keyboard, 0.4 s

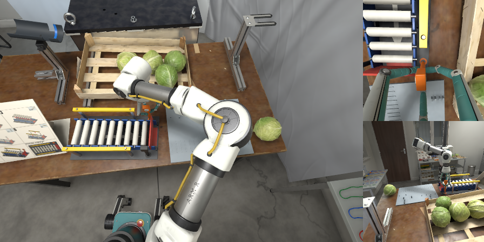R -139 762 398, -1 100 0, 47 1 88, 9, tips 0 -15 198, 8 4 197, -7 3 197. Base. Camera 868, 3 91 41, 100 -3 0

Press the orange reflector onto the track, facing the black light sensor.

> f5 w1 k1 e3 j1 z15 middle -2 -1 2
